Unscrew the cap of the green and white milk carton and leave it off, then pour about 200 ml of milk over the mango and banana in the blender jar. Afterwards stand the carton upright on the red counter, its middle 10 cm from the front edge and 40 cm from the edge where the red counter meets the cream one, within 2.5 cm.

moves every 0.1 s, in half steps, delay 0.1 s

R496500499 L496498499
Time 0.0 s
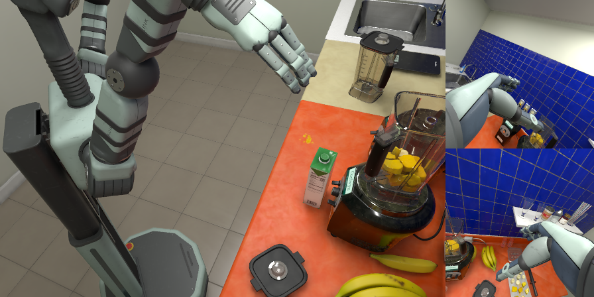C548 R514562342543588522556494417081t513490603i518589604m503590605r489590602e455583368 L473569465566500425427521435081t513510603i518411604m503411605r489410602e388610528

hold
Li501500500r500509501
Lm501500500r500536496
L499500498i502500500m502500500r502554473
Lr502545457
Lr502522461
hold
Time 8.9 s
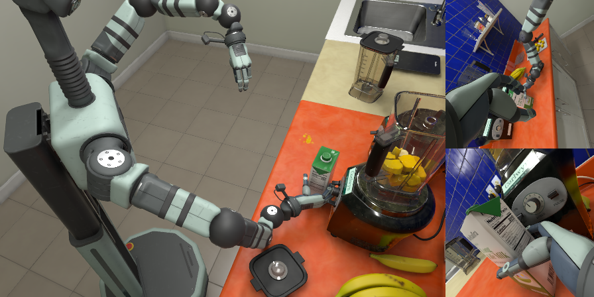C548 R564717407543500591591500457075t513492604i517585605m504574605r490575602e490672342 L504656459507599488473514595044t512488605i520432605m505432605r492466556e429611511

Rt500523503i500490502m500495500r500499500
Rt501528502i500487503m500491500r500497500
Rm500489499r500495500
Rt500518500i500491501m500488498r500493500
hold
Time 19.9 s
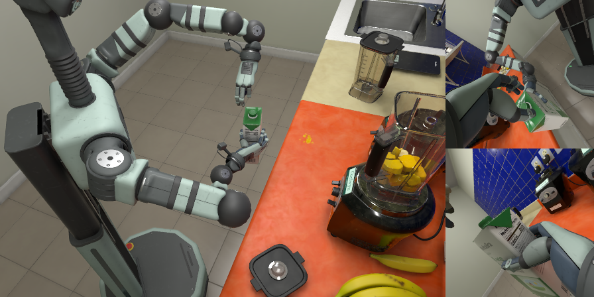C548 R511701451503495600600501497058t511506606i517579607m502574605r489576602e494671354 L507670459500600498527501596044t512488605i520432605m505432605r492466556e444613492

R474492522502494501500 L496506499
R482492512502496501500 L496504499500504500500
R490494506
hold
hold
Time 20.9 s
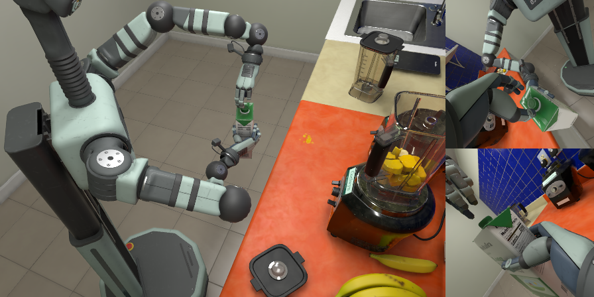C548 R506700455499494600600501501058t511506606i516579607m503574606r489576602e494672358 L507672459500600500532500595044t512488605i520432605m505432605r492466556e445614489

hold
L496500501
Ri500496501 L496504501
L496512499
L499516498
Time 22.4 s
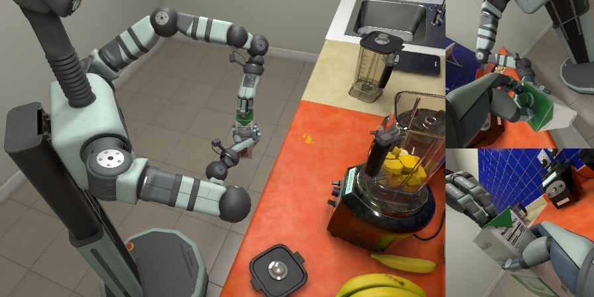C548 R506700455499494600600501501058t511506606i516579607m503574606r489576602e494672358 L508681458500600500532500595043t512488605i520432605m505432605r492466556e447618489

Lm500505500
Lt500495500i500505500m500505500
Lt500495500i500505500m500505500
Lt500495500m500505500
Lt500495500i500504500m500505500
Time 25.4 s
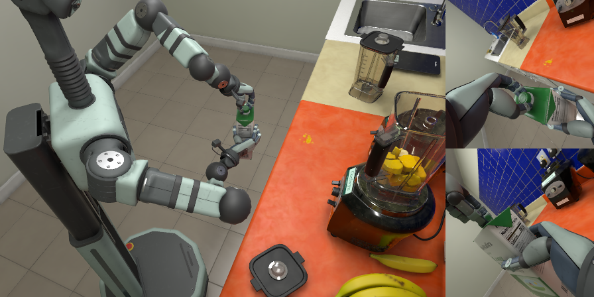C548 R506700455499493600600501501058t512506606i517580607m502574606r489576602e494672358 L508680457500600500432500427019t513476604i521445605m507445605r492464547e442604472

hold
hold
L497500497t503482494i498508498m498509497
Lt500501500i500501500m500501500
Li500499500m500499500
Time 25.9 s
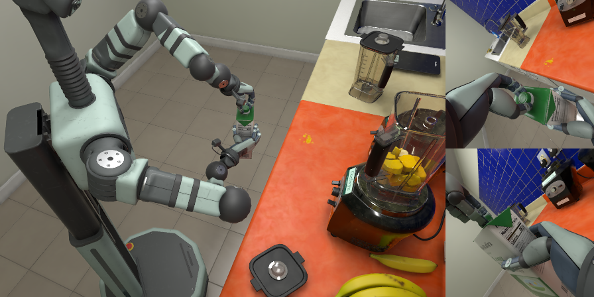C548 R506701455499493600600501501058t512506606i517580607m502574606r489576602e494672358 L508681458500600500432500426019t513476604i520444605m507444605r492464547e443604472

hold
Lt500499500i500499500m501499500
Lt500500499i500499500m501499500
Lt500504500i500495500m501495500
Lt500509500i500490500m499491500r500501504
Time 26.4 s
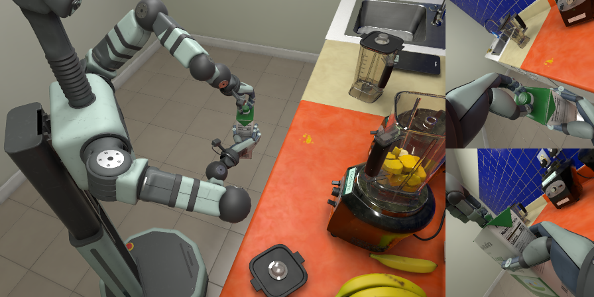C548 R506701455499493600600501501058t512506606i517580607m502574606r489576602e494672358 L508681458500600500432500426024t513479604i521442605m507442605r492464547e443604472

Lt500509500i499492500m498491500
Lt500506500i499496500m498497500r500500505
Lt500501500i499501500r500501505
Lt500499500i500502500
L496498501500520500500m500501500r500501503e488486513
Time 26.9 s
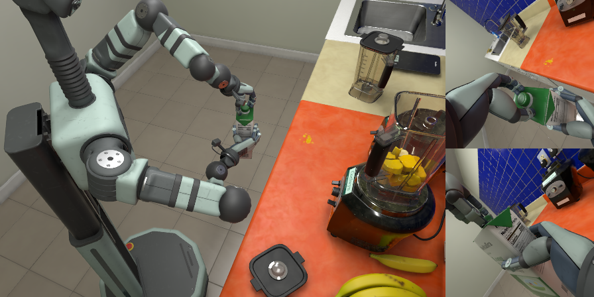C548 R506700455499494600600501501058t512506606i517580607m502574606r489576602e494672358 L508681458500600500432500426039t513487604i520435605m505435605r492465553e443604472

L496498501500556500500t500499500
L493498502498584499500
L493498502498600499500
L493496502498606499500
L496498499498608499500
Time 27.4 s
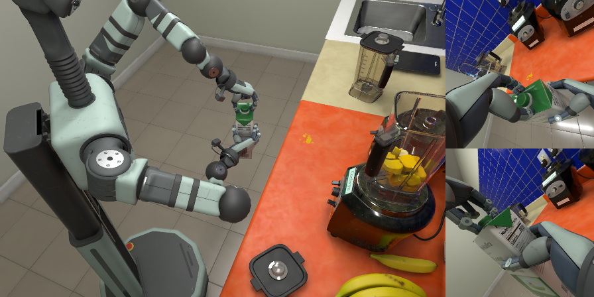C548 R506700455499494600600501501058t512506606i517580607m502574606r489576602e494672358 L508681458500600500401500485038t513486604i520436605m505436605r492466555e435601488

L499498498498608499500
L499496498500606500500
L498496499500608500500
L496498499498608499500
L496500499498608499500
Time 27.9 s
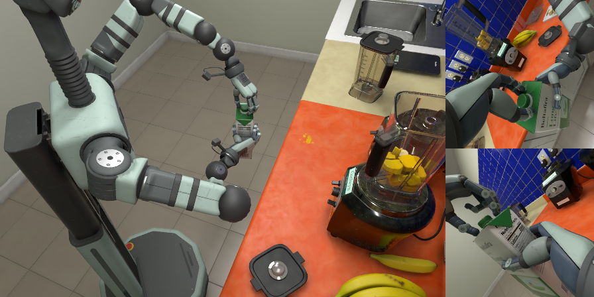C548 R506700455499494600600501501058t512506606i517580607m502574606r489576602e494672358 L508681458499600500436499577037t513486604i520436605m505436605r492466555e431608505

Rt506518500i499495501m501491500 L498500499498608499500
L496498499500602500500
L494498498500594500500
L494498498500570500500
L494498498500532500500
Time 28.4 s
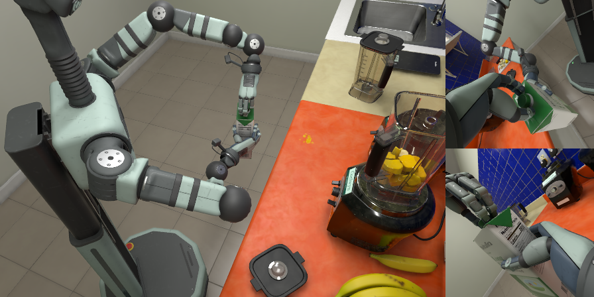C548 R506701455499494600600501501059t513506606i516580607m502574606r489576602e494672358 L508681458500600500525500597037t513486604i520436605m505436605r492466555e445616493

hold
hold
Rt504518499m502491499 Lt500497500i500503500m500503500
Lt500495500i500504500m500505500
Li500505500
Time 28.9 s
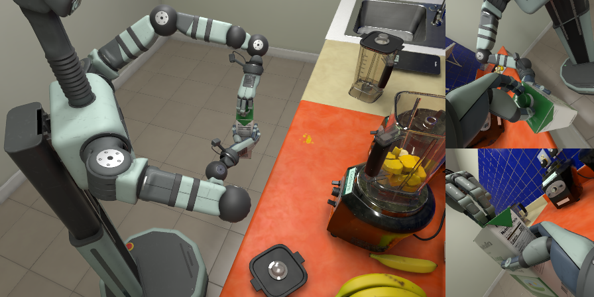C548 R506700455499494600600501501058t513506606i516580607m502574606r489576602e494672358 L508681458500600500532500595037t513485604i520436605m505436605r492466555e447618490

Lt500496500i500504500m500505500
Lt500496500i500504500m500505500
Li500504500m500505500
Rt503517500 Lt500501500i500504500m500505500
Li500504500m500501500
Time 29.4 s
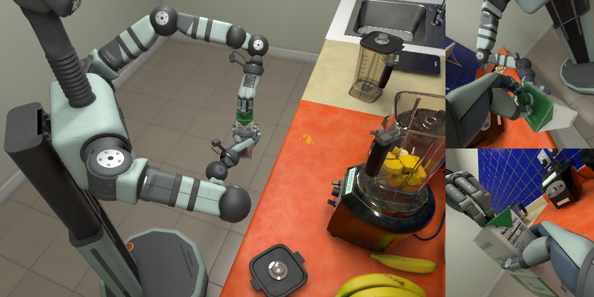C548 R506700455499494600600501501058t512507606i516580607m503574606r489576602e494672358 L508681458500600500532500595024t513480604i520443605m505444605r492466555e447618490

Li500504500
Li500505500m500499500
Lt500493499i499502499m500504499
Lt501482496i499507498m499509497r500500498
hold
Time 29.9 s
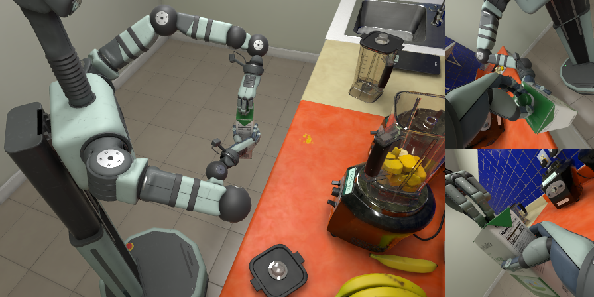C548 R506700455499494600600501501058t512506606i516580607m502574606r489576602e494672358 L508681458500600500532500595023t513482604i520447606m505445605r492466555e447618490

Lt502481494i499509497m500509496r500500498
L496498501500480500500t502478493i498511496m500510496r500500498
L496498501500444500500t502477492m500511495r500500498
L494498500500416500500r500500498
L494498500501400498500i498511496r500500498e449476561
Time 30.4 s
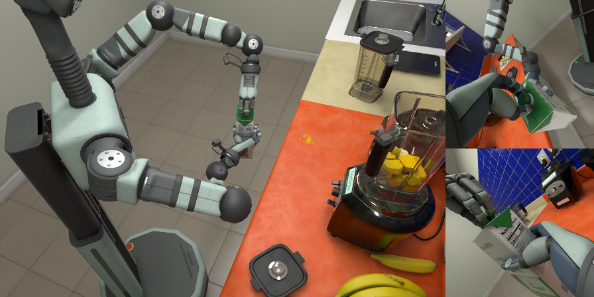C548 R506701455499494600600501501058t511506606i516580607m503574606r489576602e494672358 L508681458500600500504500600019t513479604i520447605m505447605r492466552e444615494

L494496500501396498500t502474490i498513495m499512494r500500498
L496498499502394501500t503471488i497514494m499514493r500500498
L499498498502392501500t503468486i497516493m499515492r500499498
L499498498501394498500r500499498e488476489
L499500498501394498500m500515493
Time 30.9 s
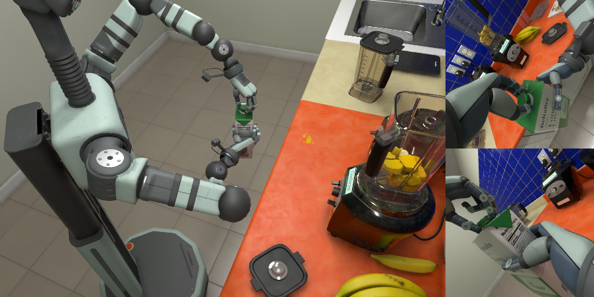C548 R506700456499494600600501501058t511506606i516580607m503574606r489576602e494672358 L508681458499600500424499565019t513478604i520447605m504447605r492466549e431607505

L498500499502394501500r500499498
Rt506518500i500496501 L498500499502394501500
L499500498502392501500
L499500498502396501500e545504390
L499500498502404499500
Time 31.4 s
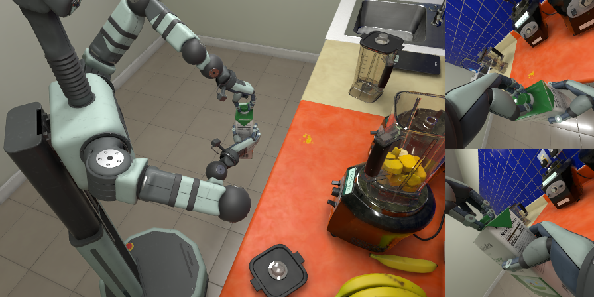C548 R506700455499494600600501501058t511506606i517580607m503574606r489576602e494672358 L508681458500600500408499461018t513478604i520447605m504447605r492464547e435600486

L498498499501428498500e527514412
L496490501500466500500
L495488503t502472488i498515494m501514493
L493492502t501479493i498512496m501511496e498496491
hold
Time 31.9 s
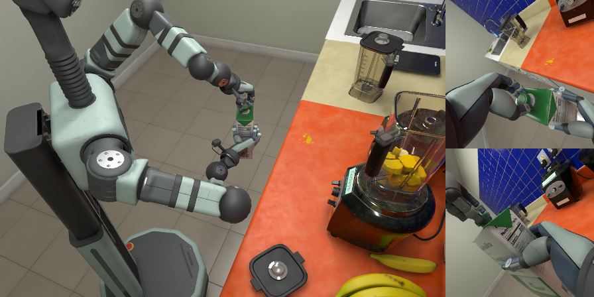C548 R506700455499493600600501501058t512506606i517580607m503574606r489576602e494672358 L508679458500600500432500426018t513478604i520447605m504447605r492464547e440601469

hold
Lm500511495
hold
hold
L498498501t503477492i498511496
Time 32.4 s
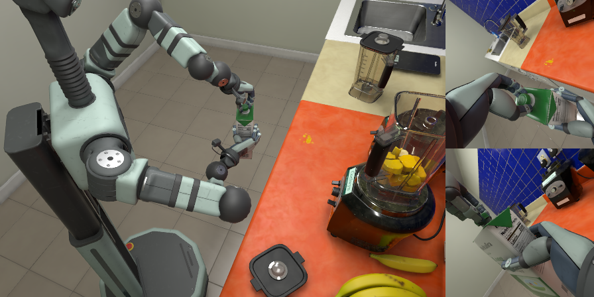C548 R506701455499494600600501501058t512506606i517580607m503574606r489576602e494672358 L508679458500600500432500427019t512479604i520447605m506446605r492464547e440601468

hold
R496496501
hold
hold
L495494503
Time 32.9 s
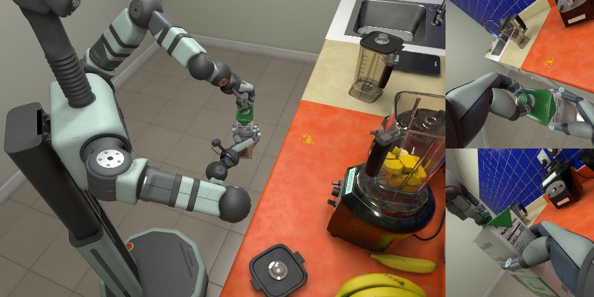C548 R506701455499494600600501501058t512506606i517580607m503574606r489576602e494672358 L508679458500600500432500427019t512479604i520447605m506446605r492464547e440601468

L495490503
L496482501
L498476501501502498500
R500492494 L509476506501508498500
R504486486501500502500 L522480512501514498500
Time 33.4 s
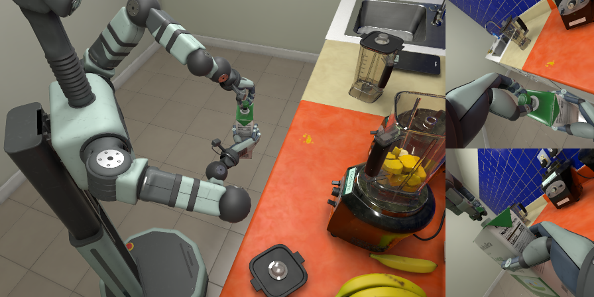C548 R506700455499494600600501501058t512506606i517580607m503574606r489576602e494672358 L509675458500600500431500428019t512479604i520447605m506446605r492464547e439599468

R511480474503500505500 L536488520501522496500
R518472461502502507500 L547498525502528494500
R526464447504502509500 L551504526502532492500
R531456436505500512500 L551506526500532492500
R535450429507502514500 L549506525500532492500
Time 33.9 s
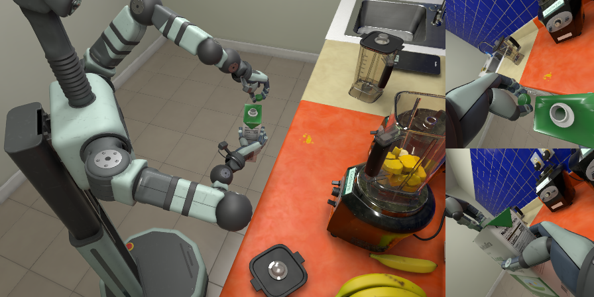C548 R512694444500491600600508501058t512506606i517580607m503574606r489576602e494665348 L522674464505600501416505447019t512479604i520447605m506446605r492464547e439601474

R538448427507502514500 L548510523502532492500
R537444431505502514500e461444413 L546522520502532492500
R538438433505502514500e453448417 L545534516500530494500t504477492e514524516
R539434440507500514500 L543552511500530494500t504476491m499512494e528552526
R539430444507500514500 L538566504502530492500t504472489i498514495m499514493
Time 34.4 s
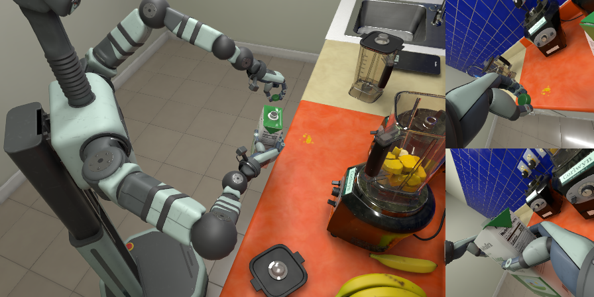C548 R524680425503487599598522499058t511507606i517580607m503575606r489576602e485649325 L536680469511599500404511474019t513479604i520447605m506447605r492464547e443607481

R540428449507502514500 L531578500500528494500t504469487i498515494m499515493
R539420452507502514500 L524582494500524494500t503473489i498514494m499513494
R538418456507502514500 L517584490500522494500t503470487i497516494m499514493
R537414460507502514500 L516584488502520494500t503469487m500515493
R538412466505502514500 L515586489502518494500t501476491i498513495m501512495
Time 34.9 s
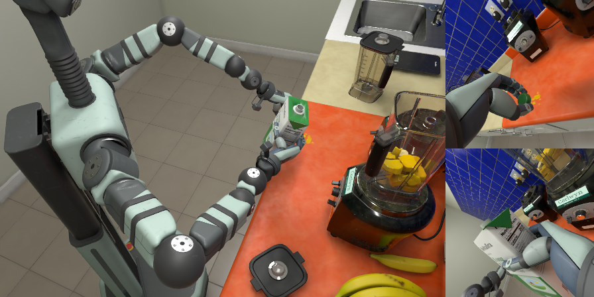C548 R535662412506483598594534500058t511507606i517580607m503575606r489576602e470642310 L544701468515599498401515496018t514478604i520447605m504447605r492464547e451624486

R539408471505502514500 L514586487499520496500t501479493i498512496m500510496
R539408471507502514500 L513580491499518496500
R536410472507502512500t507518500 L512574493501516496500t501478492m499511495
R534410472505502512500 L508560492501514496500
R534410472505502514500r500496500 L506546491499510496500
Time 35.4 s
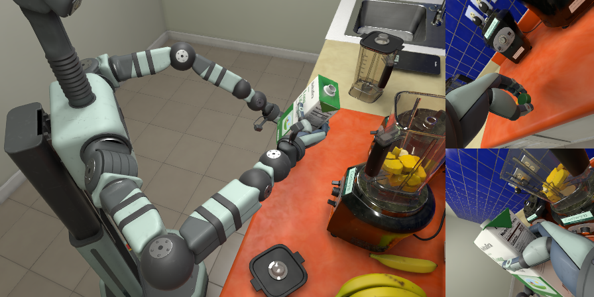C548 R548637402511479597588547500058t511507606i517581607m503575606r489577602e466637307 L550726465518598496403519515019t514478604i519446605m505447605r492464547e456645483

R537412470506502516500 L503534495499508498500
R541416469508502519500 L501526498501506498500
R548420467511502521500r500499500 L501520498501504498500
R552428466512502524500 L501518498501504498500t500478493
R556442467513502528500 L500514500501504498500
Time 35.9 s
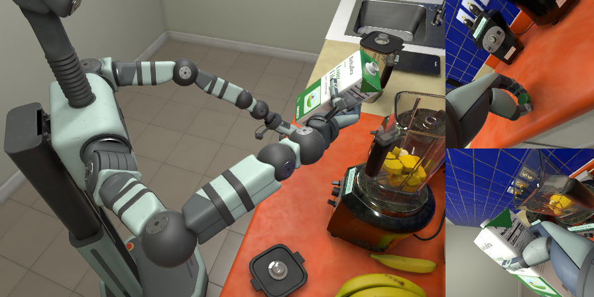C548 R561615392517475595579562503059t511507606i517581607m503575606r489576602e468626312 L552735464520598495405520522019t514478604i519446605m505447605r492464547e457658480

R556452469515502529500 L498510499
R543466476514500524500 L496506499500502500500
R532476481511500520500t507518499r499497500 L494504500500502500500
R520484489507502514500 Lt501474490i498513495m500512494
R510490494504502509500 Lt501479493i499511496m500510496
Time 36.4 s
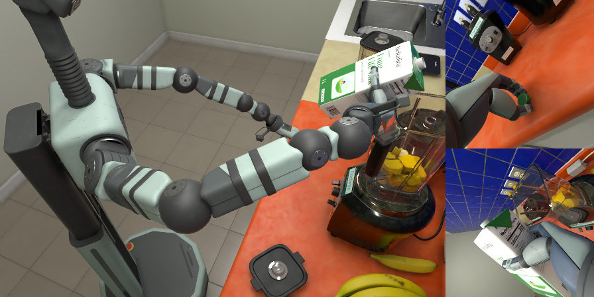C548 R574606385523469592563577510058t512508606i517581607m503576606r489576602e475619324 L553737463520598495405521524019t513479604i519447605m505447605r492464547e456663478

R502494499503500505500 Lt500493499i500504499m500504499
Lt500501500i500499500m499500500
Lm499500500
Lt500501500i499499500m500499500
Lt500501500
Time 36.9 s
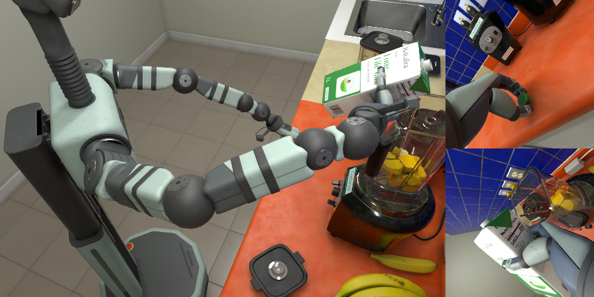C548 R576606384524468592561579511058t512508606i517581607m503576606r489576602e477619326 L554737463520598495405521524022t513480604i520445605m505445606r492464547e456664477

Lt500504500i500497500m500497499
Lt500508500i500492500m500493499r500501502
Lt500512500i500488499m500488499r500502505
Lt500513501i500491500m500491500r500502506
Lt500513501i500496500m500496500r500501505
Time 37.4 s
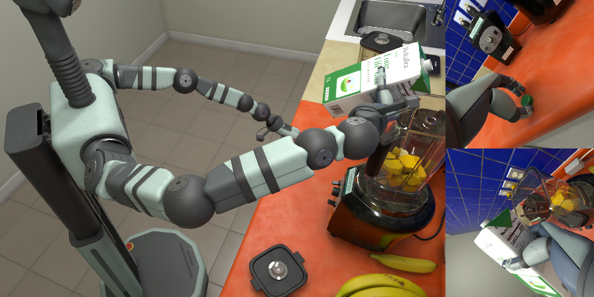C548 R576606384524468592561579511058t512508606i517581607m503576606r489576602e477619326 L554737463520598495405521524034t513482603i520436605m505436605r492466550e456664477

Lt500512501r500500504
Lt500512501i500501500r500500503
Rt508517500r500498501
hold
hold
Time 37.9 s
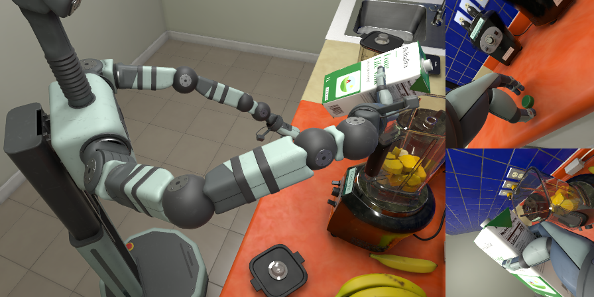C548 R575606384524468592561578511058t512507606i517581607m503576606r489577602e477619326 L554737463520598495405521524042t513488604i520434605m505434605r492466555e457664477

Lt499508500
hold
hold
R495494505
R494494507 Lt499506501
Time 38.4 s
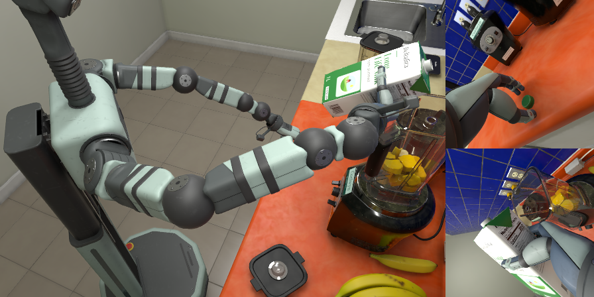C548 R575606384524468592561578511059t513507607i517581607m503576606r489576603e477619326 L554737463520598495405521524044t513490604i520434605m505434605r492466555e457663477

hold
Lt500504501
R495494503
Rt506518499 Lt500503500
hold
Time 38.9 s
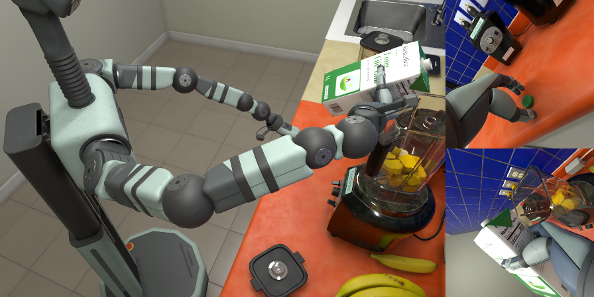C548 R575605385524468592561578511059t513507607i517581607m503576606r489576603e477619326 L554737463520598495405521524044t512490605i520434605m505434605r492466555e457663477

Lt500502499
hold
hold
R498496501503500505500 L491500502t501501500
R498496501506500510500 L489488501
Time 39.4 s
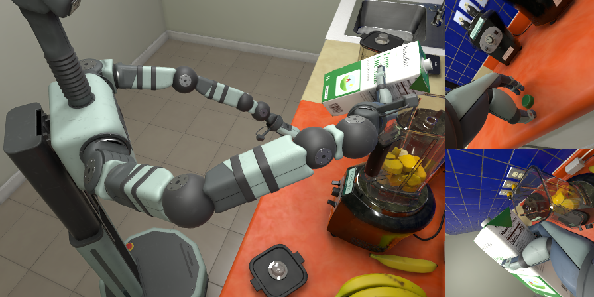C548 R575605385524468592561578511058t513508606i517581607m503576606r489576603e477619326 L553737463520598495405520524044t512490604i520434605m505434605r492466555e457663477

R498496499509500515500 L491462502499500498500t501500500
R498496499511500521500 L490436506499502496500t500498500
R496498499514500526500 L482416512498506493500t500496500
R496498501516500527500 L475404518495510488500e484420554
R496496501514500526500t501518499i500489502m500491499r501497500 L470396521493512486500e473424563
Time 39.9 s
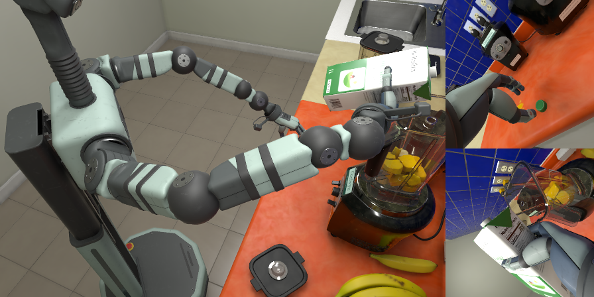C548 R577606384529465589548586518058t513508606i517581607m503576606r489577603e478619328 L552725464522597494406523526043t513489604i520434605m505434605r492466555e457649484

R495496503512500526500 L469396525492514483500e469430556
R493494504512500524500 L471398525492514483500e467438545
R491494502513500522500 L469398525494514484500e464446544
R491492502511500520500 L469400523494514484500
R491494502510500517500 L471404523493512486500
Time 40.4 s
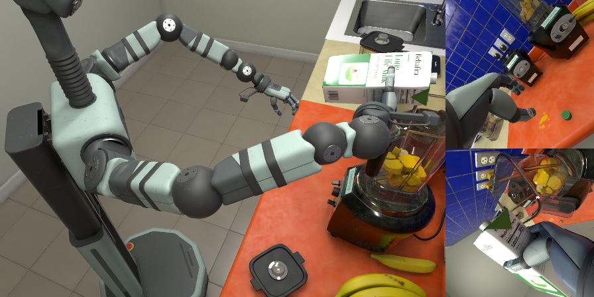C548 R577606384538462585526592529057t509508606i518579607m503576605r490577602e480619330 L545694471537592484416540536041t513487604i520434605m505434605r492466555e447628500

R493494502507500514500 L476418521495510488500
R495494503505500514500 L481436518494510490500
R495492503505500512500 L484456512496506493500
R493490502506500508500 L490474508497504495500
L493486502
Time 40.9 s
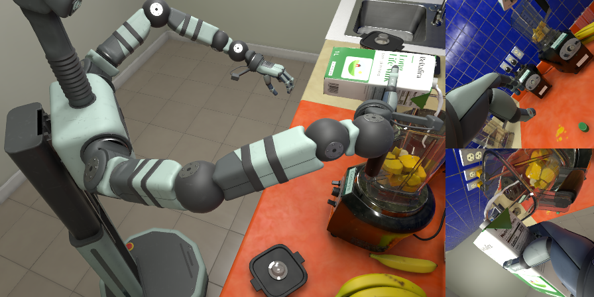C548 R578605384543463582515593534057t509507606i518579607m503576605r490577602e481618332 L540677475544587476423550541041t513487604i520434605m505434605r492466555e438619507

hold
hold
hold
hold
L495498503
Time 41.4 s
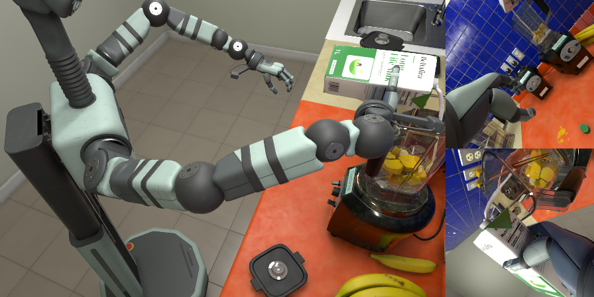C548 R578605383543462582515593535057t510507606i518579607m503576605r490577602e481619332 L540676475544587476424550541041t513487604i520434605m505434605r492466555e437618508

R493494504
hold
hold
hold
hold
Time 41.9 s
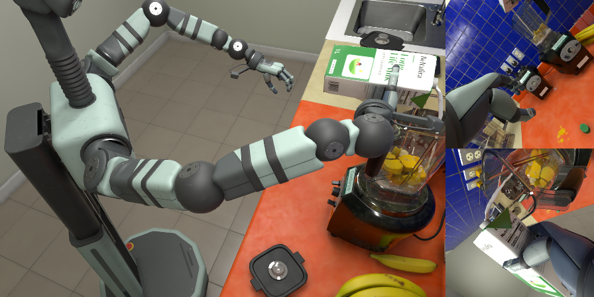C548 R577605384543462582515593535058t510507606i518579607m503576605r490577602e481618332 L540676475544587476424550541041t513487604i520434605m505434605r492466555e437618508

R493496502
R491496502
hold
hold
hold
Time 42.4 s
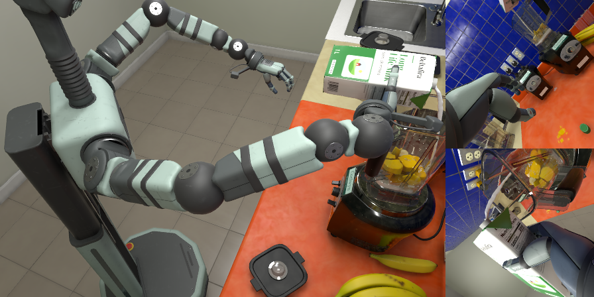C548 R577605384543462582515593535058t510507606i518579607m503576605r490577602e481619332 L540676475544587476424550541041t513487604i520434605m505434605r492466555e437618508

hold
hold
hold
hold
hold
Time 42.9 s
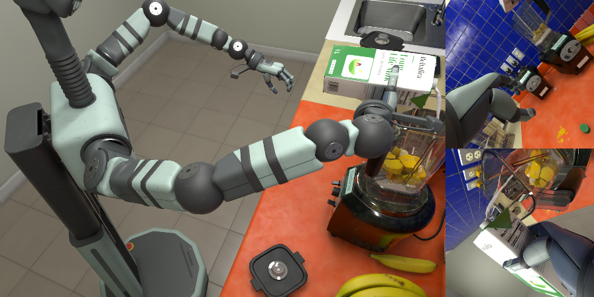C548 R577605384543462582515593535058t510507606i518579607m503576605r490577602e481619332 L540676475544587476424550541041t513487604i520434605m505434605r492466555e437618508

hold
hold
hold
hold
hold
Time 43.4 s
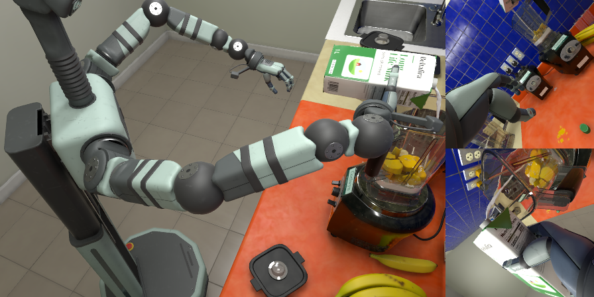C548 R577605384543462582515593535058t510507606i518579607m503576605r490577602e481619332 L540676475544587476424550541041t513487604i520434605m505434605r492466555e437618508

hold
hold
hold
hold
R493492502501500504500
